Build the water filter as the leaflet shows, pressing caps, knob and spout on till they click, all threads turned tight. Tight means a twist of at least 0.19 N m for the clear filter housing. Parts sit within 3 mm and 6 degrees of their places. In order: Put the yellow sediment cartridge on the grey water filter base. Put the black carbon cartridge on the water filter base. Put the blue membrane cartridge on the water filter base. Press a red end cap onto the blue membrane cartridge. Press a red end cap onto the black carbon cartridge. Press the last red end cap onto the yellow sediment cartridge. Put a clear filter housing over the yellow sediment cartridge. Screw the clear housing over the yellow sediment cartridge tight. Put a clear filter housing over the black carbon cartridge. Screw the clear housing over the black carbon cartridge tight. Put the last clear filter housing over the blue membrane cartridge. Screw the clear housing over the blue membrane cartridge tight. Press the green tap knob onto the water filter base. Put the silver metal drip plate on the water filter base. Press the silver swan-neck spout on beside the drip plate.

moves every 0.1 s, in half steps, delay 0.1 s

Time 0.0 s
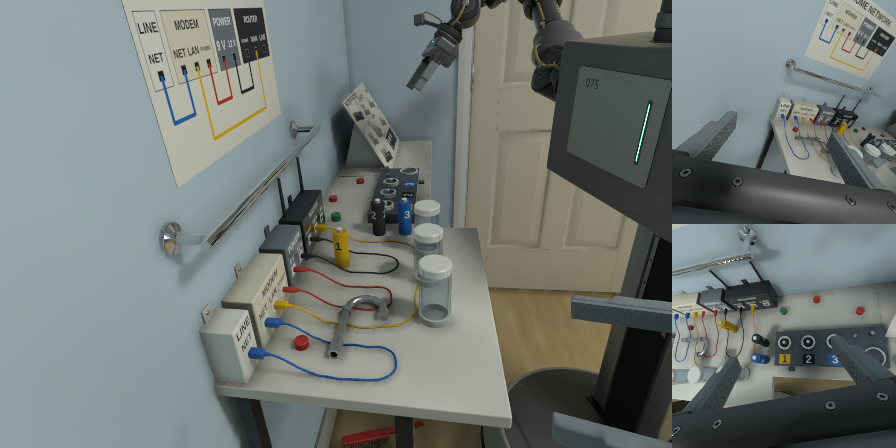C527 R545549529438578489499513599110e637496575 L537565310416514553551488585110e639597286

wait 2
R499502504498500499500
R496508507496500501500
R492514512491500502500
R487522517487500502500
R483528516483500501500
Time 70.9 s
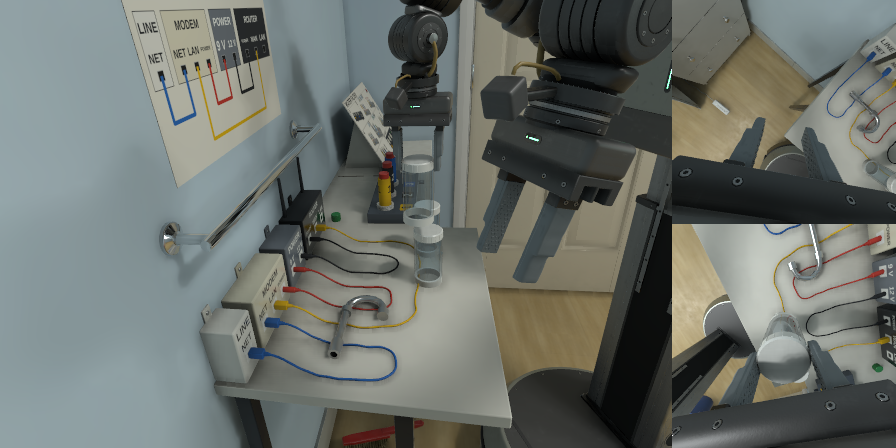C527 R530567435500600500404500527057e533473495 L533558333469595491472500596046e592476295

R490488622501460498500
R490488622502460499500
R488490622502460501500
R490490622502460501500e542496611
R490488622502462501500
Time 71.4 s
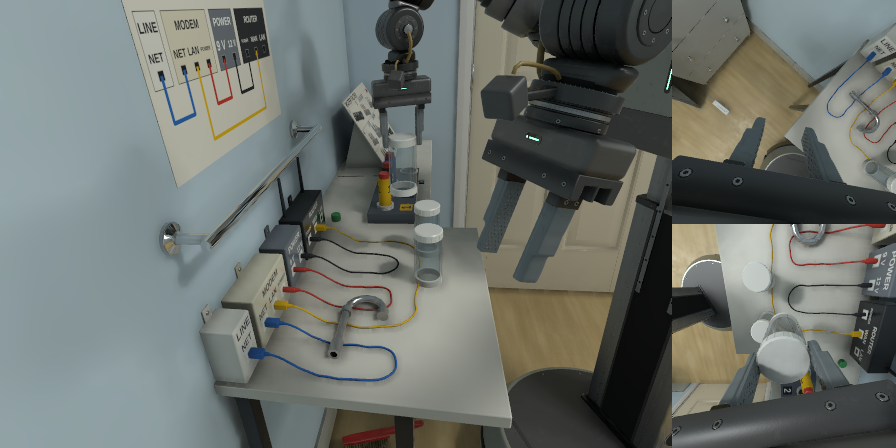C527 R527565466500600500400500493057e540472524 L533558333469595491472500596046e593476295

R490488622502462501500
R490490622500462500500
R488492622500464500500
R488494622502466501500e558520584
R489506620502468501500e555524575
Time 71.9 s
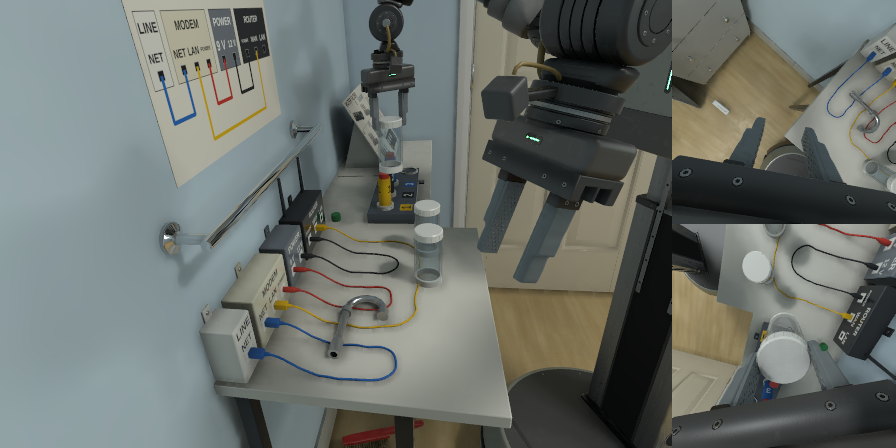C527 R524562496500600499407499462057e553476550 L533558333469595491472500596046e593476295

R490520610502472501500
R492536575502480501500
R495544538502488501500
R497532510502494501500
hold
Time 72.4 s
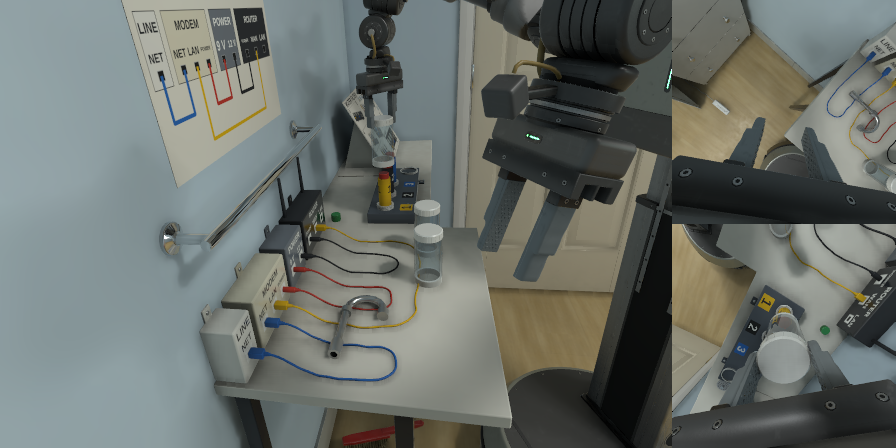C527 R522569515500600500416500446057e559483560 L533558334469595491472500596046e592476295

hold
R502498499
hold
R501510498
R500528492
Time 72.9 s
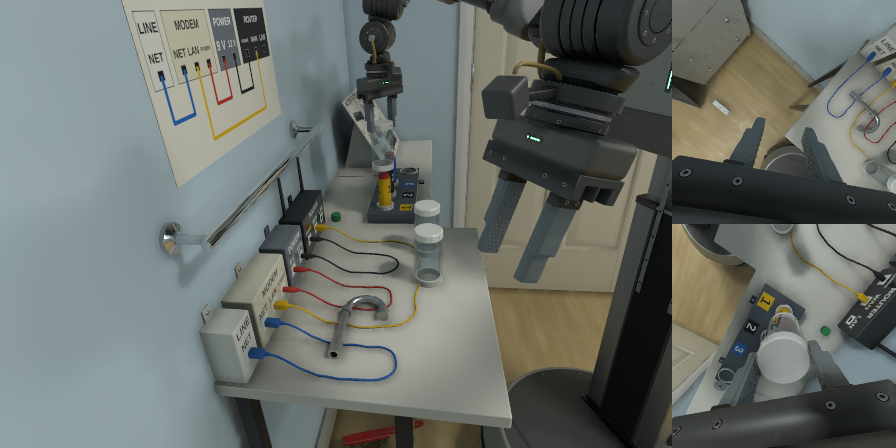C527 R522570515499600500416499446057e559484560 L533558333469595491472500596046e592476295

R501546490
R500556494
R501562498
R500564500e483544501
R502560501e485544502
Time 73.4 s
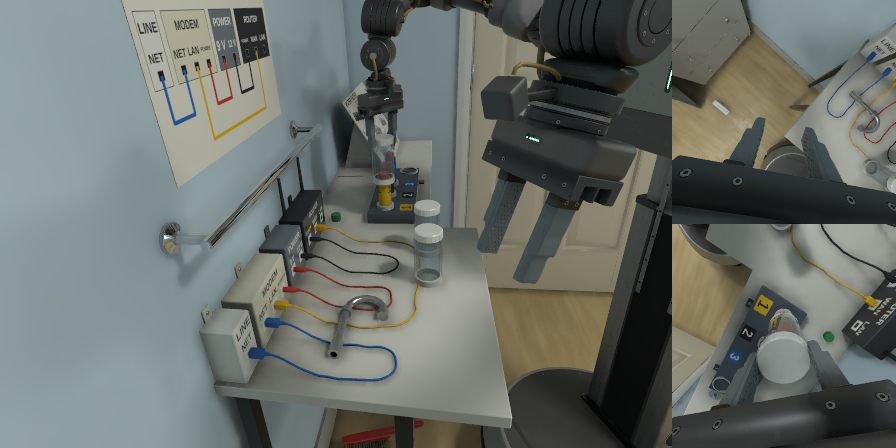C527 R522583513499600501416500446057e554491559 L533558333469595491472500596046e592476295

R500552500e489538503
R500538500500500500500e491530502
hold
hold
R502498501
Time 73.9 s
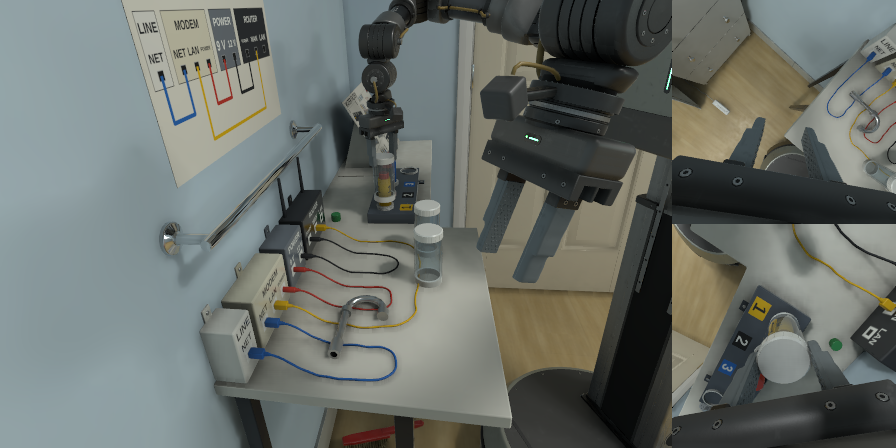C527 R522592513499600501416500446057e552497559 L533558333469595491472500596046e592476295

hold
hold
hold
R500502500500492500500
R500508500500484500500
R500514500500476500500
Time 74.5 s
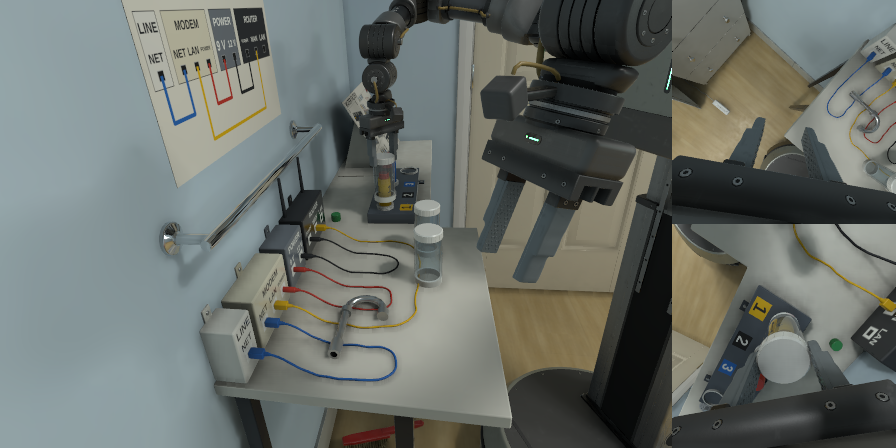C527 R522592513499600501418500443057e552498559 L533558333469595491472500596046e592476295

R500516500500474500500
R500518500500480500500
R500518500500490500500
R500514500
hold
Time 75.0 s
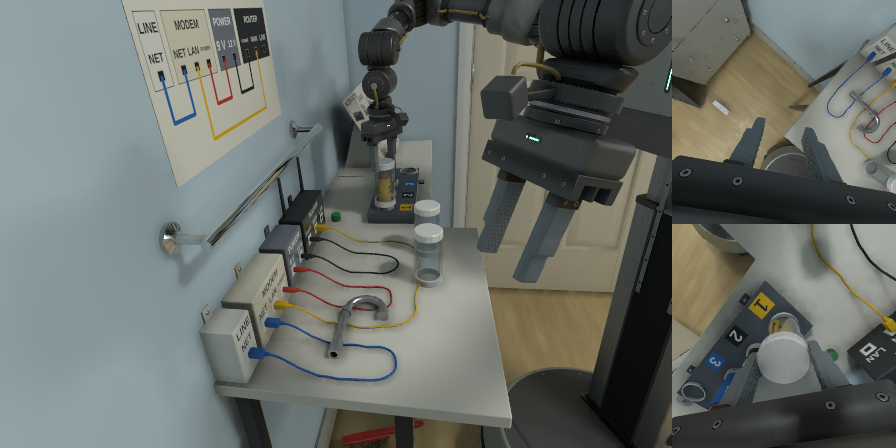C527 R522597513499600501427500431057e551500559 L533558333469595491472500596046e592476295

hold
hold
R501504498500530500500
R501504498498564499500
R501504498498596499500
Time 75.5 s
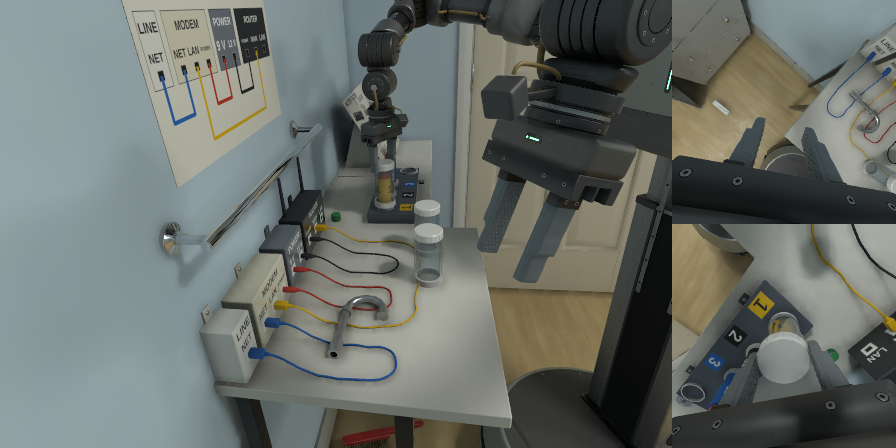C527 R522597513499600501420500440057e551500559 L533558333469595491472500596046e592476295

R501504498498612499500
R501504498498620501500
R501504498498624501500
R501504498499624502500e501504502
R501504498499624502500
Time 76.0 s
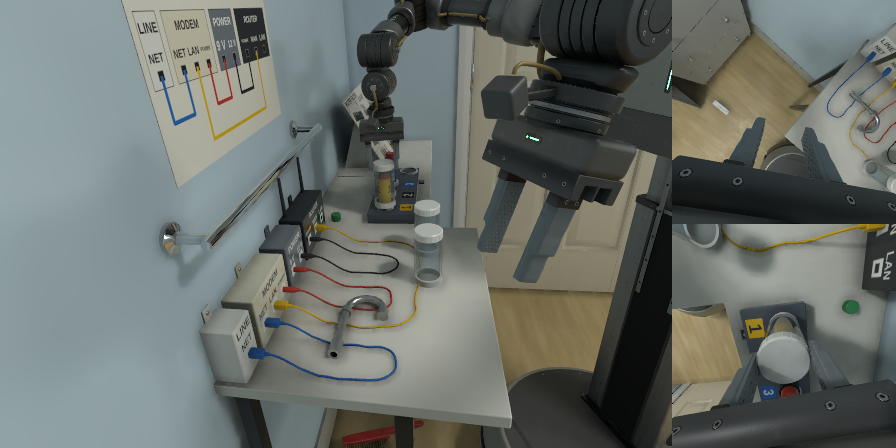C527 R522597513500600501405500530057e551503559 L533558333469595491472500596046e592476295

R501504498499624502500
R501504498499622502500
R501504498499624502500e499508502
R501504498499622502500
R501504498499624502500
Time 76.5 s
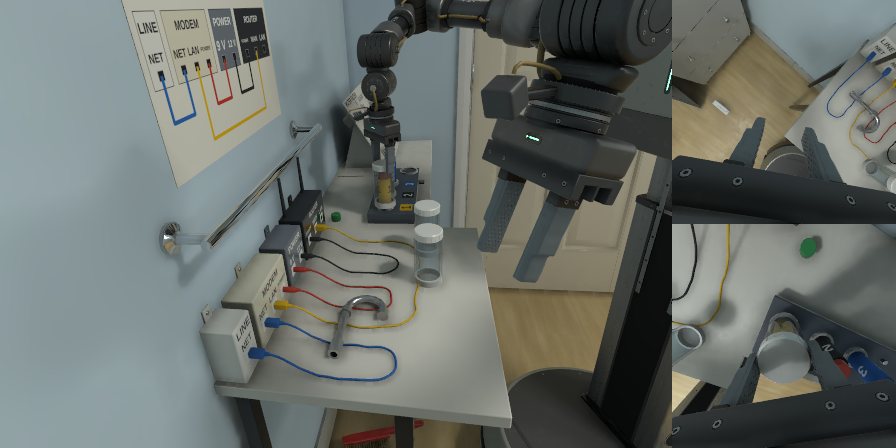C527 R522597513500600500477500597057e552504560 L533558333469595491472500596046e592476295

R501504498499622502500e500506500
R501504498500624500500
R501504498500622500500
R501504498499624502500e500504500
R500502500499622502500
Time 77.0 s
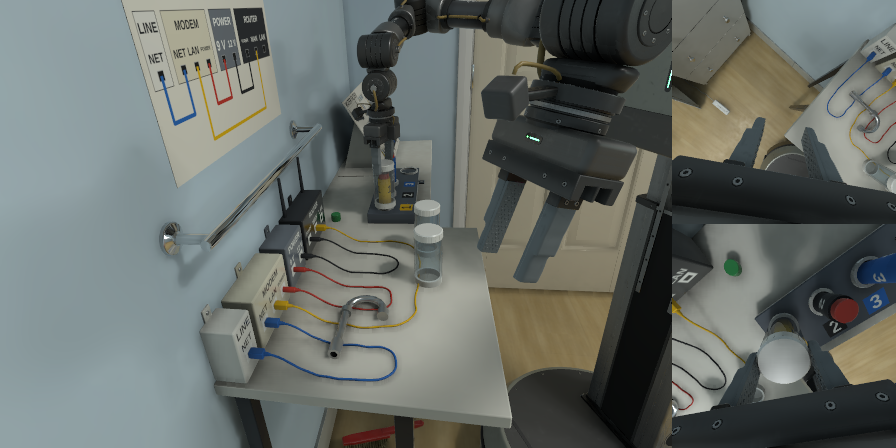C527 R522597513500600501571500570057e552505560 L533558333469595491472500596046e592476295

R500502500498624501500
R500502500498624501500
R501502498498624501500e501504502
R501502498499624502500
R501502498499622502500
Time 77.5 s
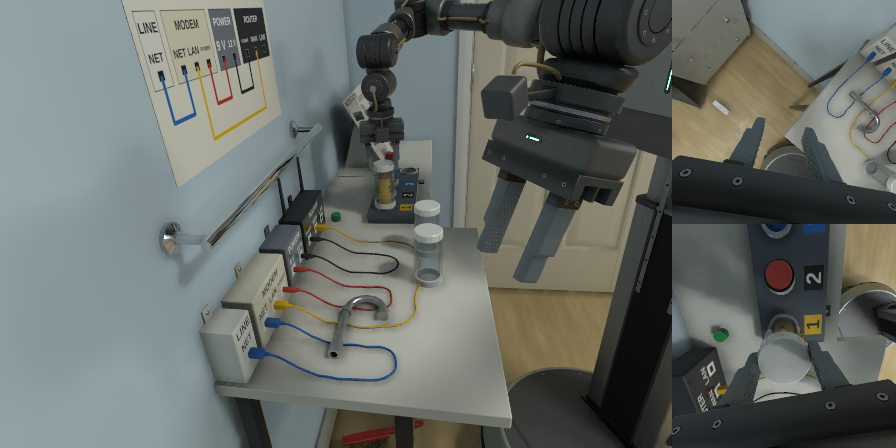C527 R522597513500600501597500474057e551506560 L533558333469595491472500596046e592476295

R500502500499622502500
R500502500499622502500e503506503
R501502498499620502500
R502502499501608502500
R502502499501588502500
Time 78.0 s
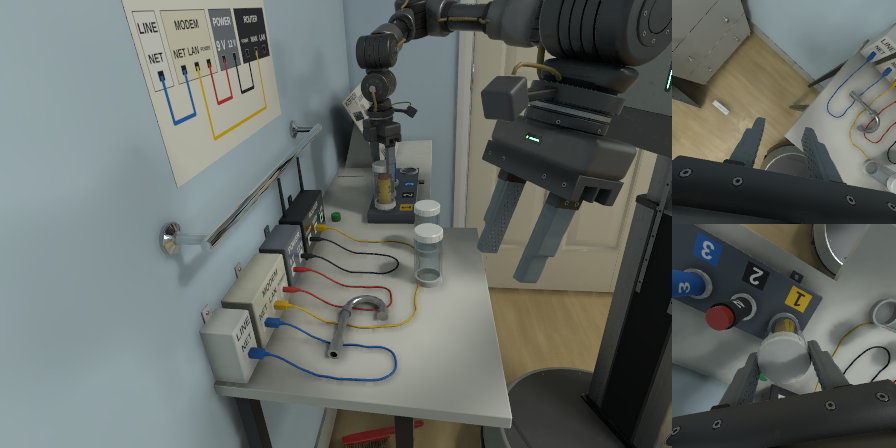C527 R522597513500600500529500404057e552508561 L533558333469595491472500596046e592476295

R502502499500554500500e499498498
hold
hold
R502502499500500500500
hold
hold
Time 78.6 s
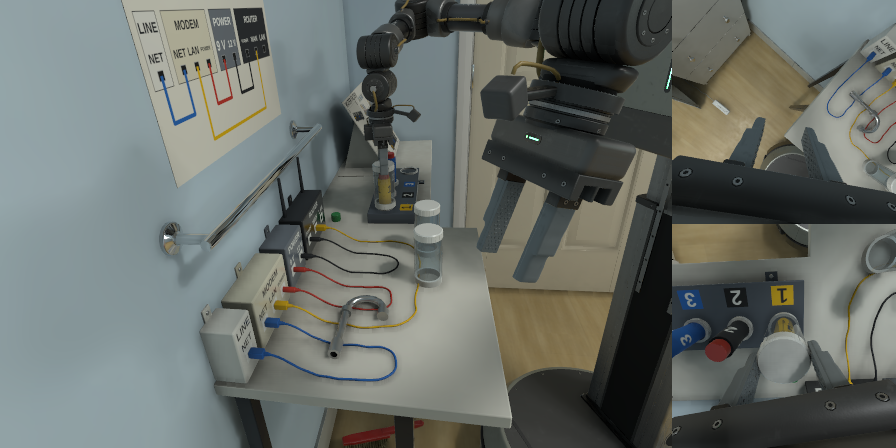C527 R522597513499600500497500400057e552508561 L533558333469595491472500596046e592476295

R502502499500500500512
hold
hold
hold
R500500500500482500500
R500500500500452500500
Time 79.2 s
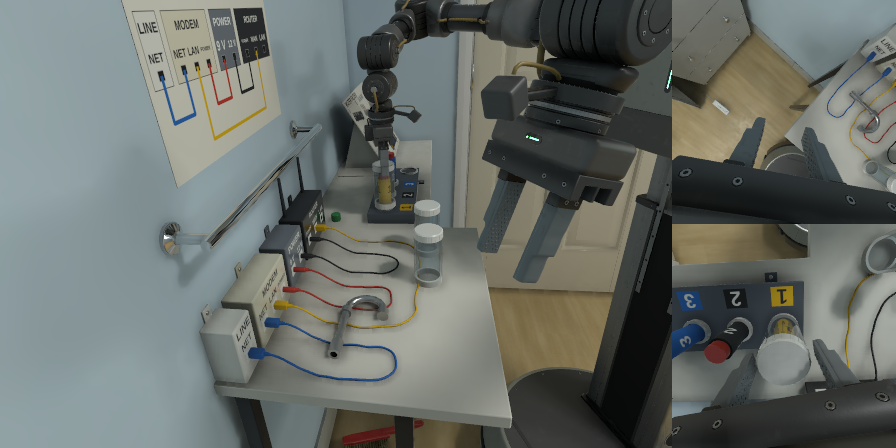C527 R522598513500600500498500400069e552508561 L533558333469595491472500596046e592476295

R500500500502422501500
R500498500502398501500
R500498500501386498500e497492495
R500500500501380498500
R498500499500380500500
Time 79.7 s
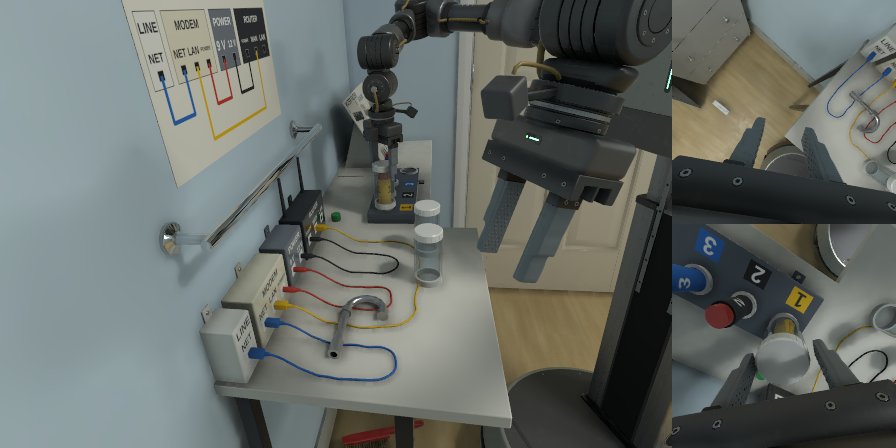C527 R522598513500600500567500426069e552507561 L533558333469595491472500596046e593476295

R500500500500380500500e499494498
R500500500500380500500
R500500500502380501500
R502500501502380501500
R500500500500380500500e501490498
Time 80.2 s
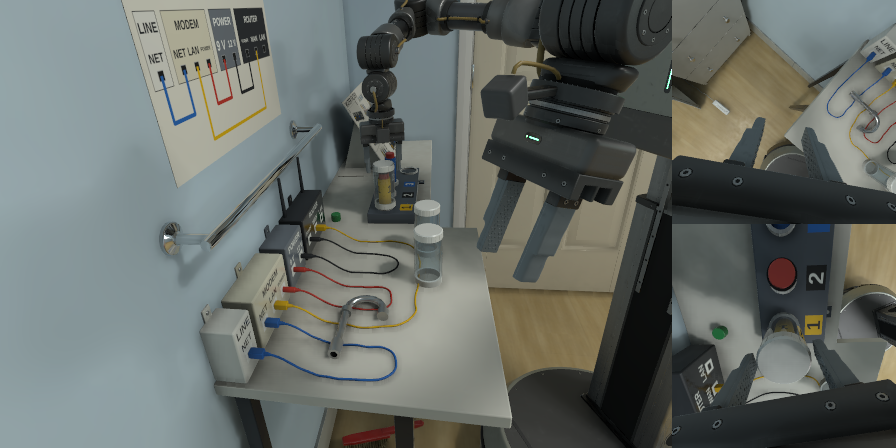C527 R522598513499600501598500519069e552506561 L533558333469595491472500596046e592476295

R500500500501380498500
R500498500500380500500
R500498500500380500500
R500500500500380500500e500494500
R500500500502378501500
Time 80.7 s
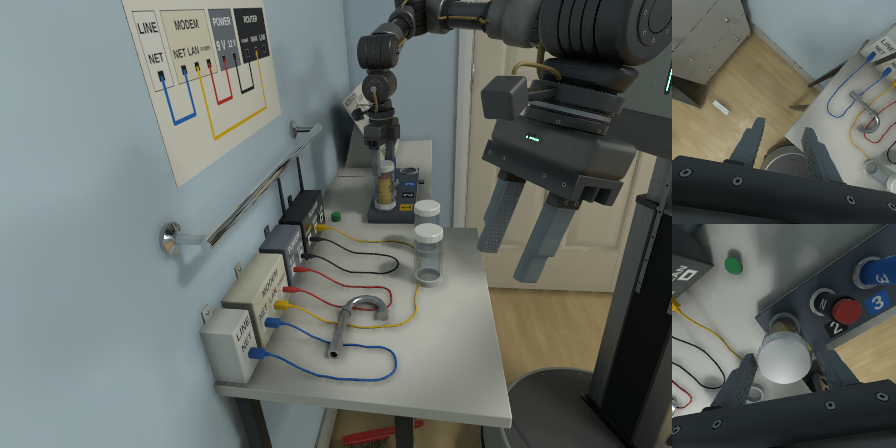C527 R522598513500600500536500593069e552505560 L533558333469595491472500596046e593476295

R500500500502378501500
R502500501501380498500
R502500501501380498500e499492498
R500500500500380500500
R500500500500378500500
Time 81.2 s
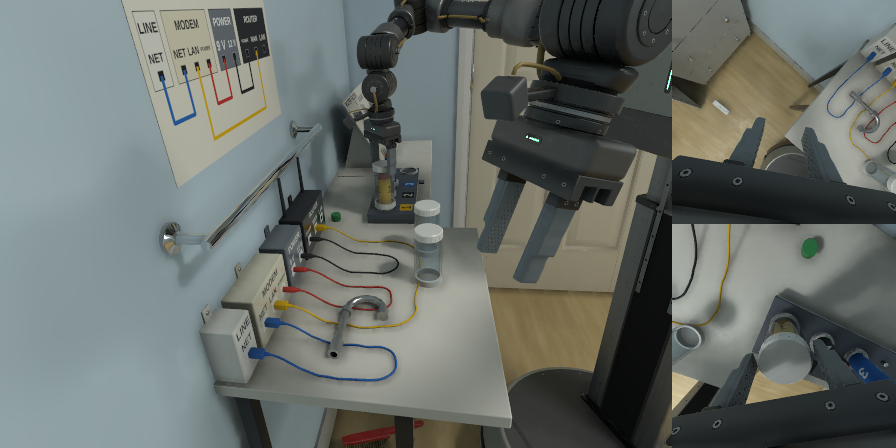C527 R522598513500600501439500579069e551503560 L533558333469595491472500596046e592476295

R500500500500380500500
R500500500500378500500e501488498
R500500500500380500500
R500498500502380501500
R500498500500388500500
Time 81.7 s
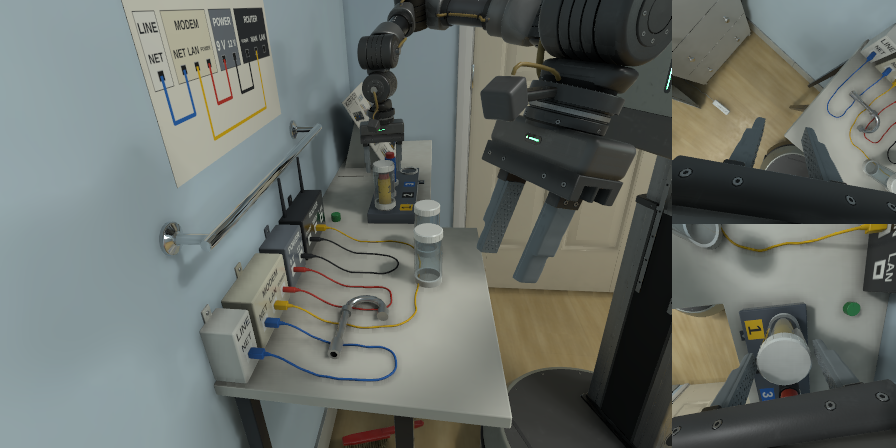C527 R522598513500600500401500489069e551502559 L533558333469595491472500596046e592476295

R500500500501402498500
R500500500501430498500
R500500500500464500500
R500500500500490500484
hold
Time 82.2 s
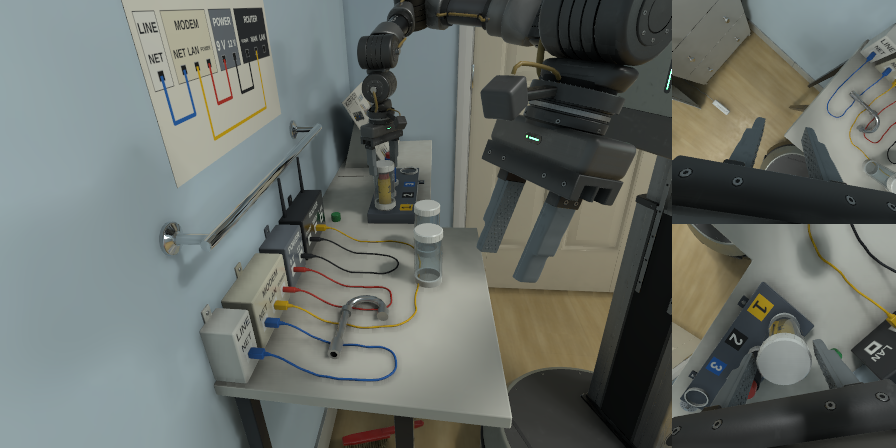C527 R522598513500600500425500434069e551502559 L533558333469595491472500596046e592476295

hold
hold
hold
hold
R500500500500518500495
R500500500499550502500e502494501
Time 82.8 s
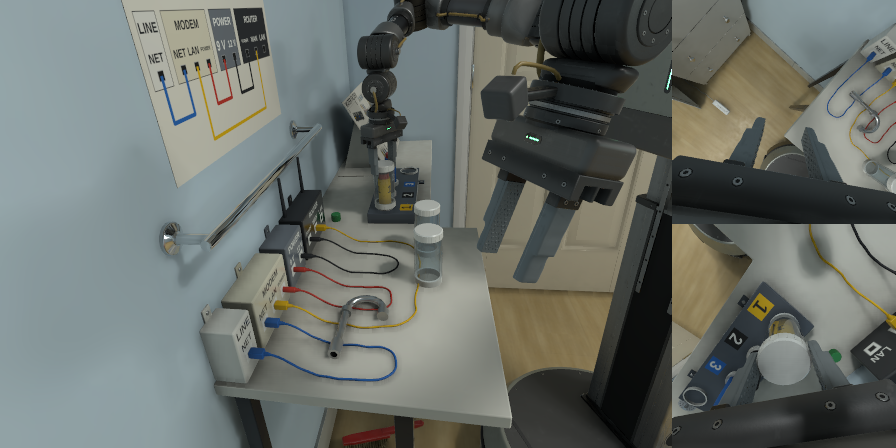C527 R522598513500600500425500434057e551502559 L533558333469595491472500596046e592476295

R500500500499584502500
R500500500499610502500
R500500500499624502500
R500500500499630502500
R500500500499630502500e501504502
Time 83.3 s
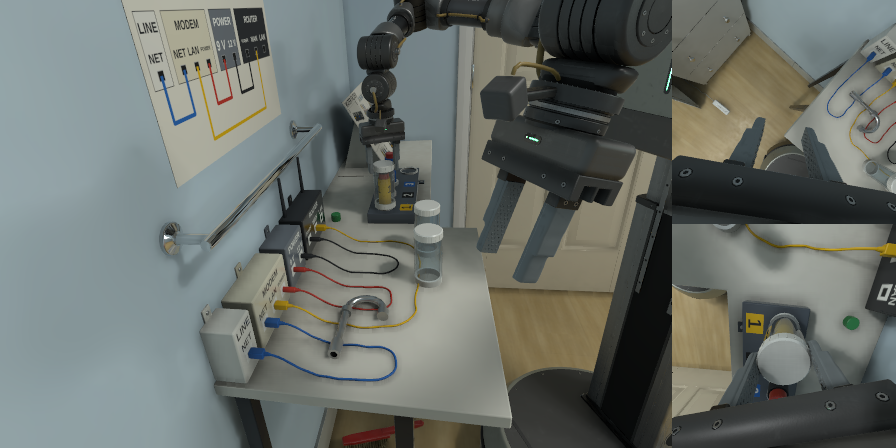C527 R522598513500600500400500510057e551503559 L533558333469595491472500596046e593476295

R500500500499630502500
R500500500499630502500
R502500501501630502500e501506502
R502500499501630502500
R502500499501630502500
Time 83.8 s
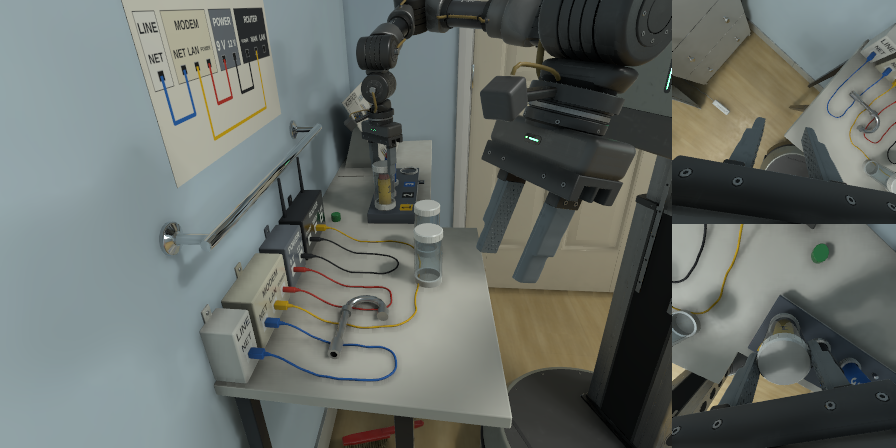C527 R522598513500600500463500593057e552504560 L533558333469595491472500596046e592476295

R502500499500630500500e500502500
R502500499500628500500
R502500499500630500500
R502500499500632500500
R502500499500632500500e498506499
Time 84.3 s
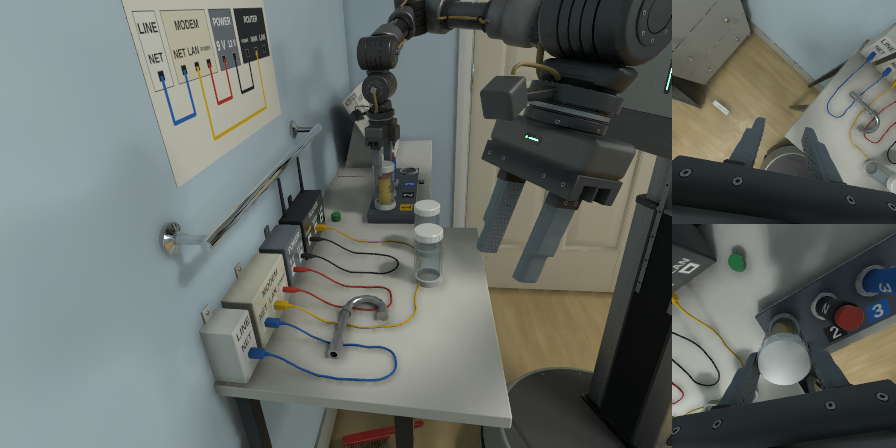C527 R522598513500600500566500575057e552506560 L533558333469595491472500596046e592476295

R502500499500632500500
R501500498499630502500e500502500
R501500498499628502500
R501500498499630502500
R501500498499632502500e501504502
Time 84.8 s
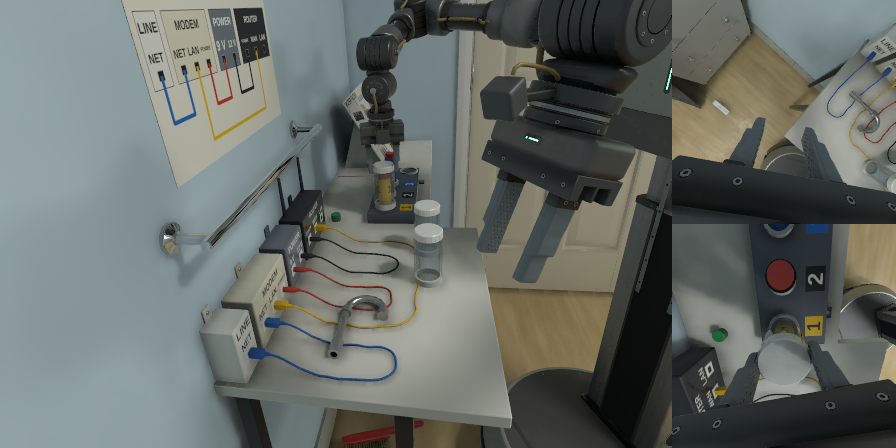C527 R522598514500600501597500475057e552507560 L533558333469595491472500596046e593476295

R501500498499630502500
R501500498499630502500
R501500498499622502500e503506503
R501500498499606502500
R501500498501576502500
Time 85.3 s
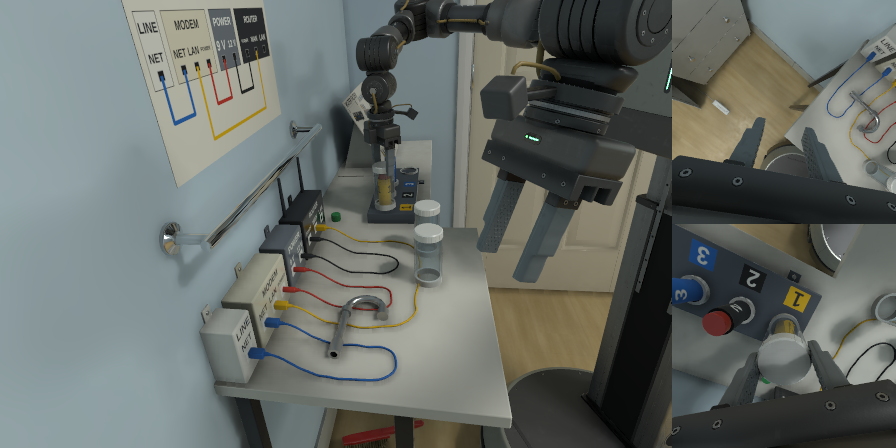C527 R522599513500600500524500403057e552508561 L533558333469595491472500596046e593476295

R501500498501540502500
hold
hold
hold
R500500500500498500512
hold
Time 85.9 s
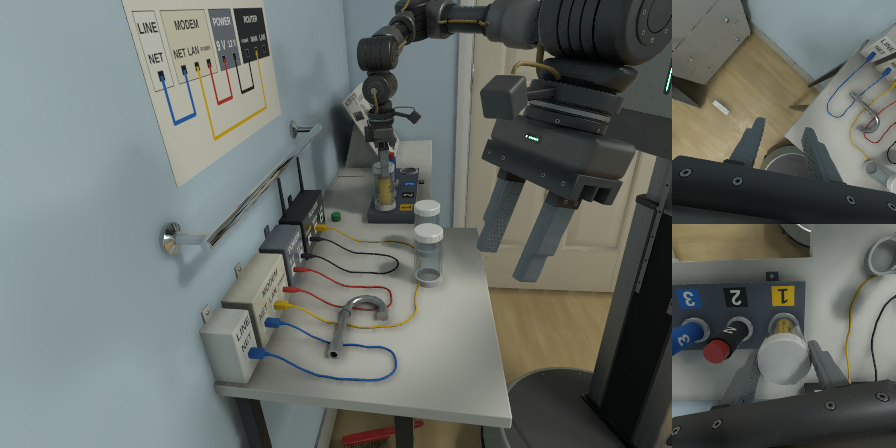C527 R522599513499600500499500400057e552509561 L533558333469595491472500596046e593476295

hold
hold
R500500500
hold
R500500500500484500500
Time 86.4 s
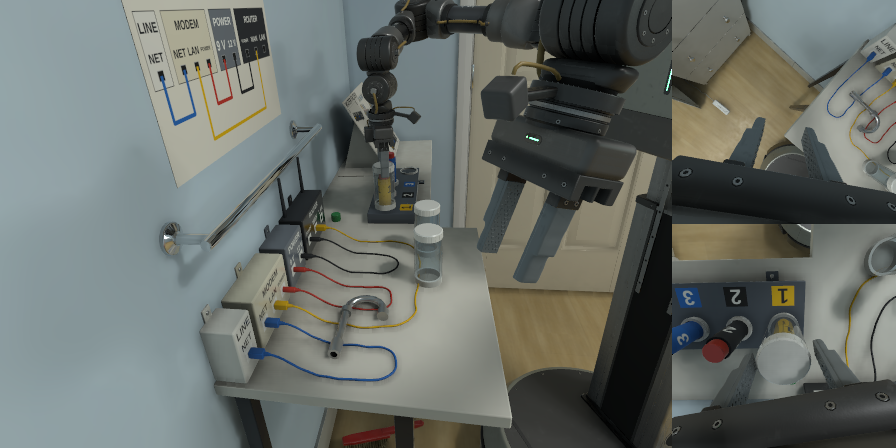C527 R522599513499600500500500400069e552509561 L533558333469595491472500596046e593476295

R500500500500452500500
R500500500500418500500e497492495
R500500500502394501500
R500498500502382501500
R501500498501376498500
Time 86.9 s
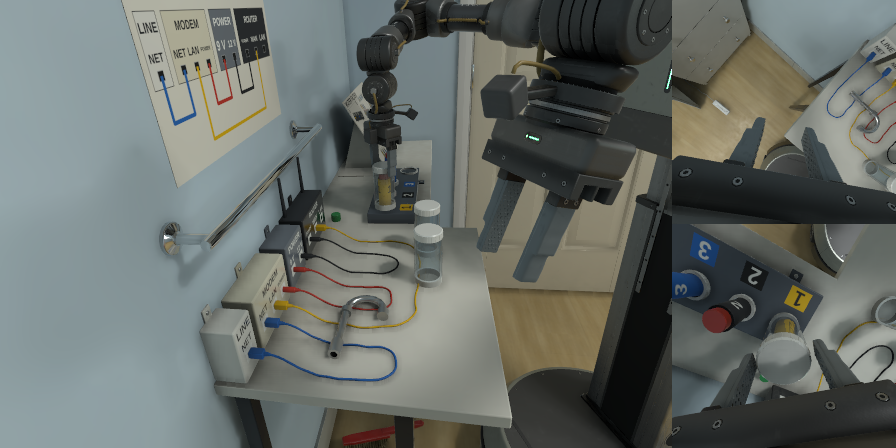C527 R522599513499600501562501422069e552508561 L533558333469595491472500596046e592476295

R500500500501374498500e499494498
R500500500500374500500
R500498500500374500500
R502498501500374500500e501492498
R500500500502376501500
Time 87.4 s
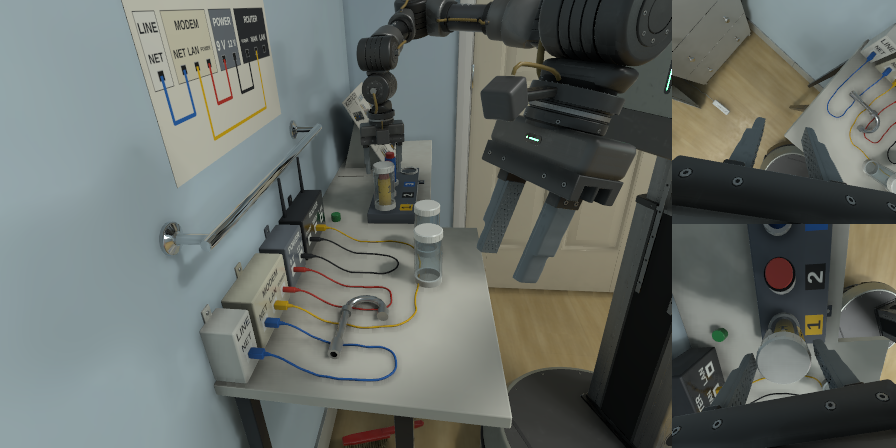C527 R522599513500600500599500516069e552507561 L533558333469595491472500596046e593476295

R500500500502374501500
R500500500500376500500
R502500501501374498500e499492498
R502500501501374498500
R500500500500374500500
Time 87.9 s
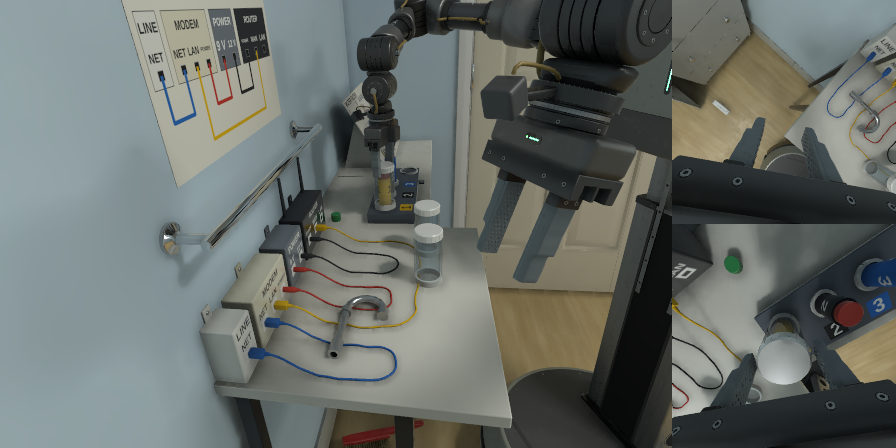C527 R522599513500600500534500594069e551505560 L533558333469595491472500596046e593476295

R500500500500374500500e500494500
R500500500500374500500
R500498500502376501500
R500500500500376500500e501492498
R500500500500374500500
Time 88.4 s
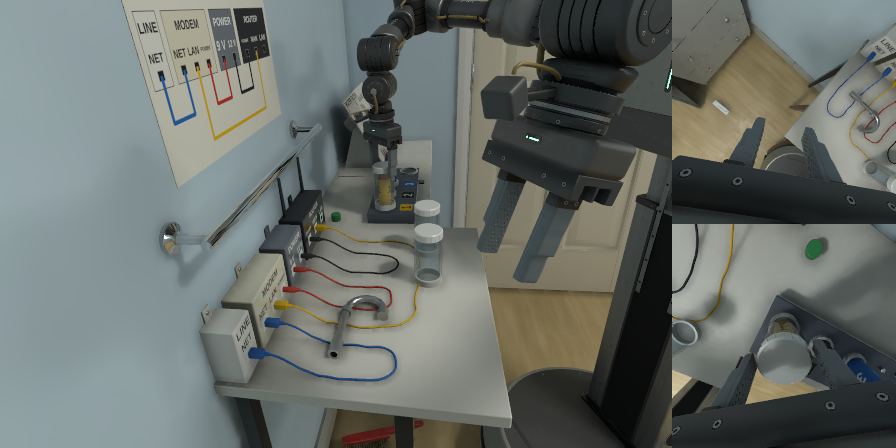C527 R522599513500600501434499575069e551504560 L533558333469595491472500596046e592476295

R500500500500376500500
R500498500500376500500
R500500500501374498500e497492497
R500500500502382499500
R500500500502396501500
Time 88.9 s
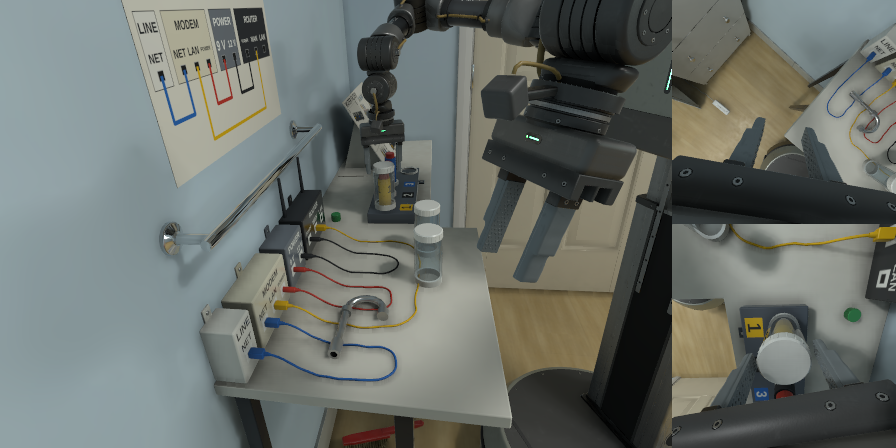C527 R522599513500600501402500481069e551502559 L533558333469595491472500596046e592476295

R501500498500426500500
R502500501500462500500
R500500500500490500483
hold
hold
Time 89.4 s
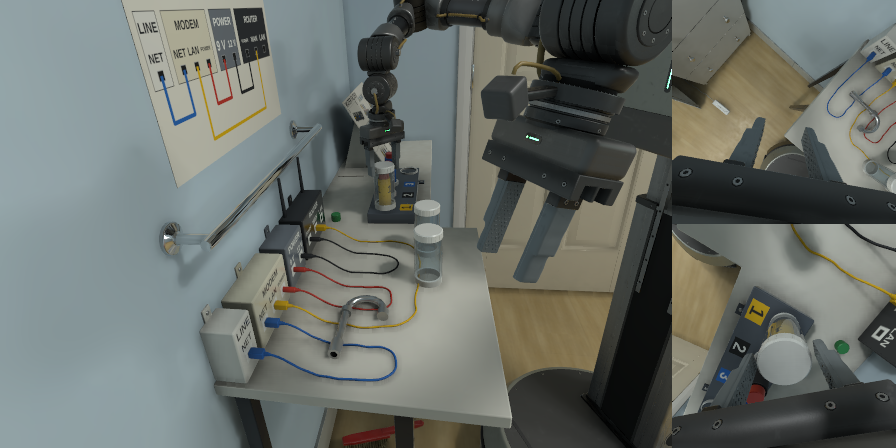C527 R522599513499600501414500449067e551502559 L533558333469595491472500596046e592476295

hold
hold
hold
R500500500500516500500
R500500500500548500500e500498500
R500500500500582500500
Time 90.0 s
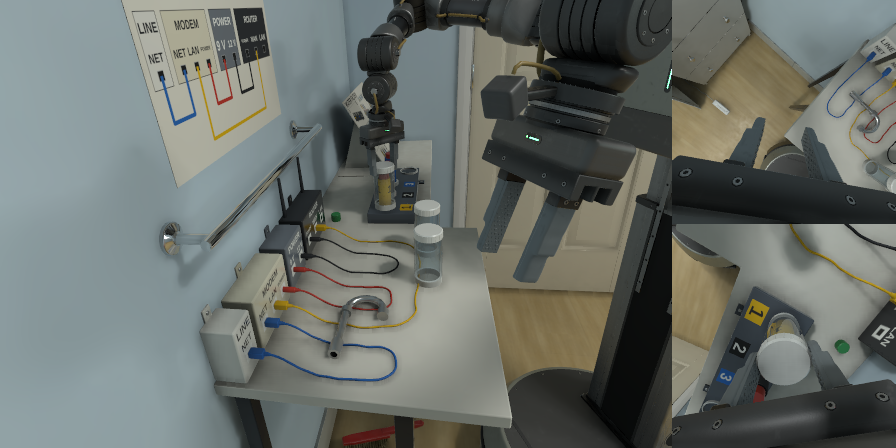C527 R522599513500600501410500455057e551503559 L533558333469595491472500596046e592476295

R500500500500606500500
R500500500498620501500e503504503
R500500500499624502500
R500500500499624502500
R500500500499624502500
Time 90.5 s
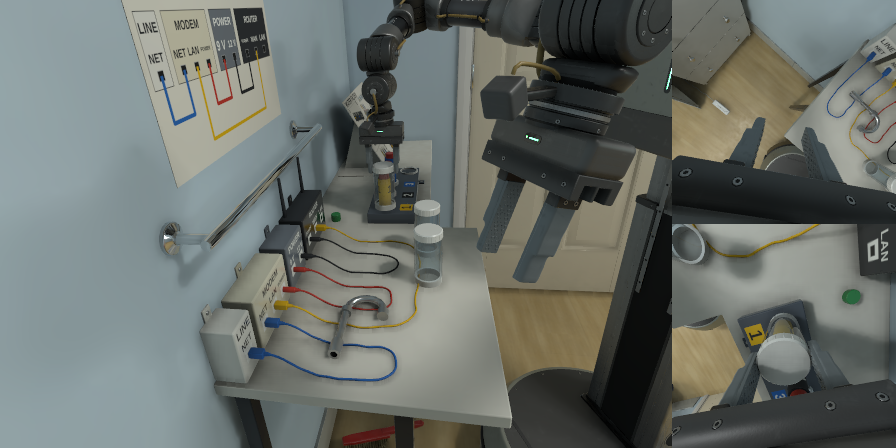C527 R522599513500600501411500545057e551504559 L533558333469595491472500596046e592476295

R500500500499626502500e501504502
R502500499499626502500
R502500499499624502500
R502498499499626502500
R502498499499626502500e502502501
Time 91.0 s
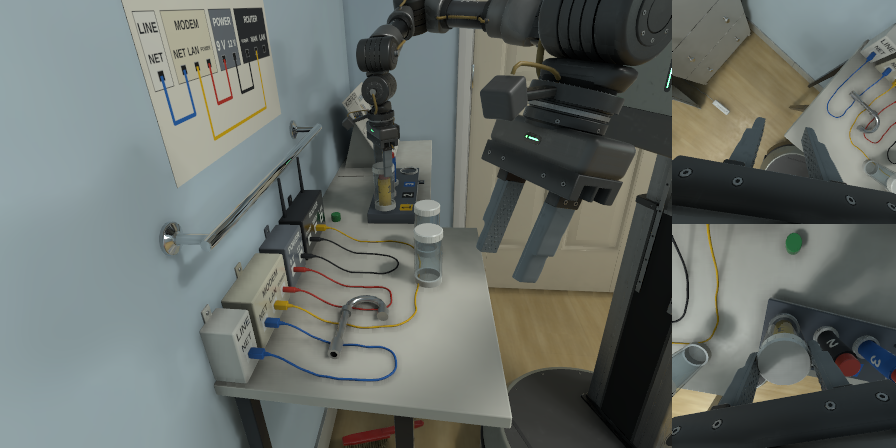C527 R522599513500600500496500600057e551506560 L533558333469595491472500596046e592476295

R502498499500626500500
R502498499500626500500
R502498499500624500500
R501498498499624502500e500500500
R501498498499626502500
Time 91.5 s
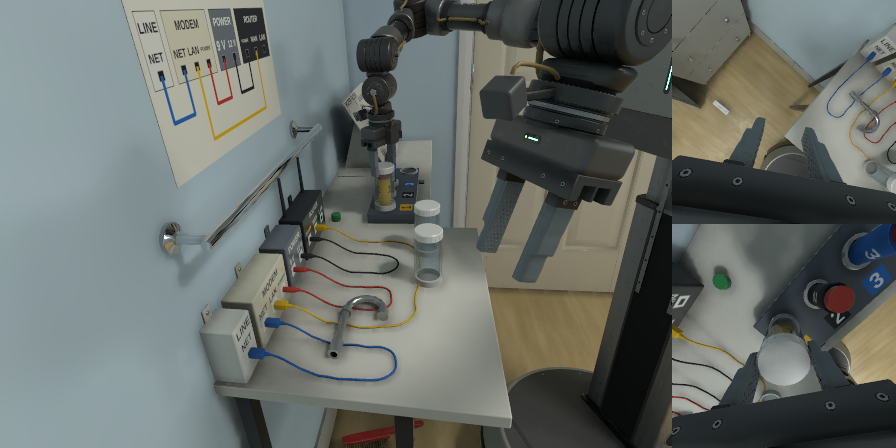C527 R522599514500600501585500553057e551507560 L533558333469595491472500596046e593476295

R501498498499626502500
R501498498499626502500
R501498498499624502500e501504502
R501498498499624502500
R501498498499626502500
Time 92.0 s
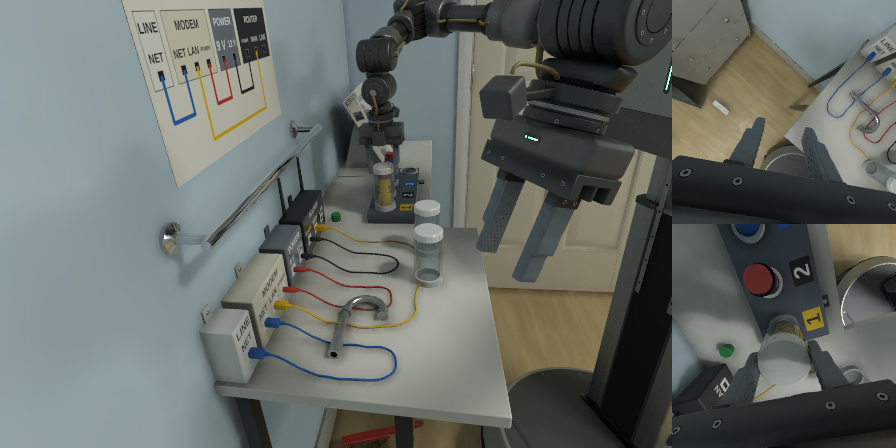C527 R522599514500600501587500451057e551508560 L533558333469595491472500596046e592476295

R501498498499626502500e503504503
R501498498499618502500
R501498498501604502500
R501498498499576502500
R502498499500542500505
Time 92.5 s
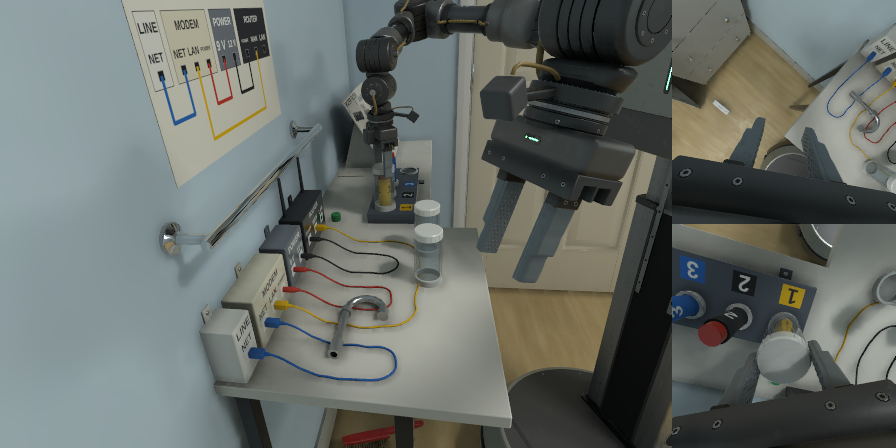C527 R521599513500600500512500401058e552509561 L533558333469595491472500596046e593476295

hold
hold
hold
hold
hold
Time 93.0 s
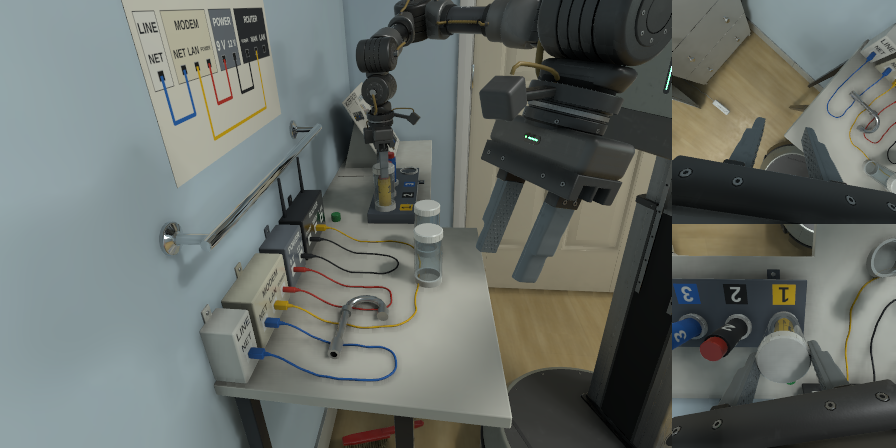C527 R521599513499600500502500400057e552509561 L533558333469595491472500596046e593476295

R504500499500504500513
hold
hold
hold
hold
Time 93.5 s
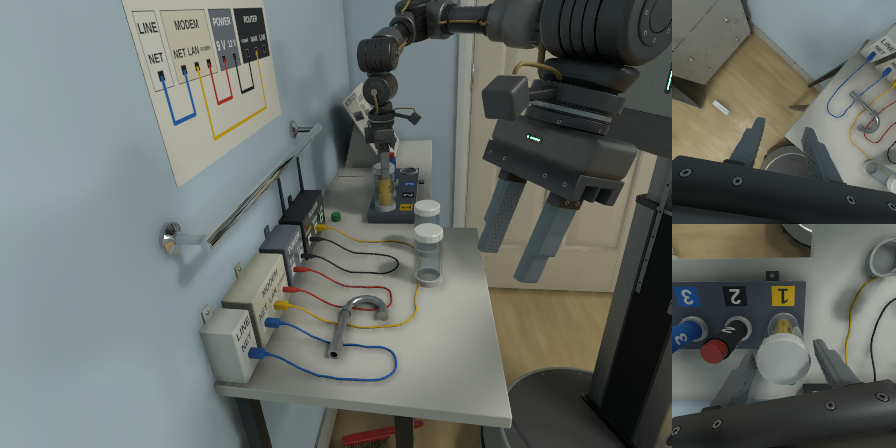C527 R522599513499600500501500400070e552509561 L533558333469595491472500596046e593476295

hold
hold
R501472498500496500500e502476499
R501442498500484500500e505454497
R500414492500452500500e507428492
